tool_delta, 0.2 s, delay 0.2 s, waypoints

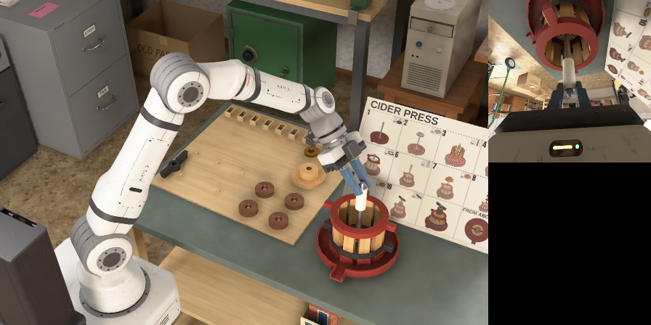R 223 1088 1166, 46 77 -45, 69 1 72, 24. Base. Camera 1303, -3 65 76, 100 5 0

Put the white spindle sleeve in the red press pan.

R544501554498499500476 B500500500
